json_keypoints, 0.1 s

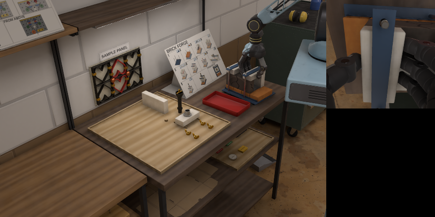R 440 -575 145, 0 0 -100, 91 -42 0, 51, tips 0 -38 175, 30 37 178, 0 37 178, -30 37 178. Base. Camera 59 1307 1052, 38 -77 -51, -91 -42 -5
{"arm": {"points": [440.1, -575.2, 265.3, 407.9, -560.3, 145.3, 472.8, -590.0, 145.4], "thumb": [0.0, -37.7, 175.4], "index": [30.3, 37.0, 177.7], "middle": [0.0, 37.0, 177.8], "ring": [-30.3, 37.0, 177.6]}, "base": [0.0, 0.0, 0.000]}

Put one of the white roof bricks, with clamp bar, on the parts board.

{"arm": {"points": [440.3, -574.5, 267.0, 415.5, -563.0, 146.9, 465.7, -585.9, 147.0], "thumb": [0.0, -12.1, 167.6], "index": [30.3, 21.4, 174.8], "middle": [0.0, 21.4, 174.9], "ring": [-30.3, 21.5, 174.7]}}
